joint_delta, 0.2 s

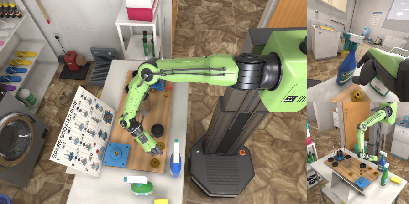R joints -59 71 67 64 58, 173 -474 165, 8 44 -89, 83 46 30, 19, tips 15 23 124, 15 70 125, 6 43 75, -10 40 66. Torso joints 910. Base. Camera 535 -422 1169, -54 -8 -84, -4 100 -7

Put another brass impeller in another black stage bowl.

R503480544363478499t500500500i500500501m500500500r500500500 B500500500
